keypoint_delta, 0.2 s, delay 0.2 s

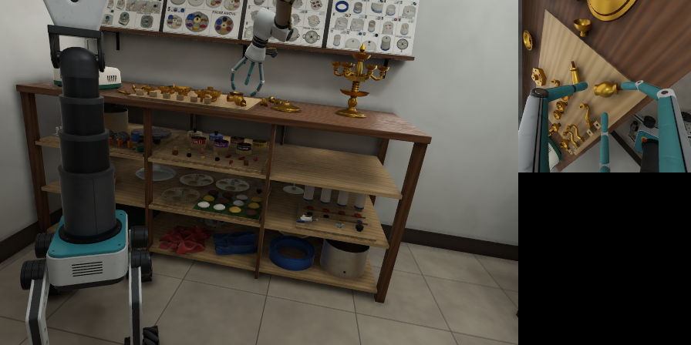R -51 123 1425, -22 86 45, -13 44 -89, 76, tips 0 -45 200, 38 22 199, -39 22 200. Base. Camera 1016, 3 33 94, 100 -10 0

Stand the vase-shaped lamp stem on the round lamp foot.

R507515515477499496498502486t500500500i500500500m500500500 B500500500
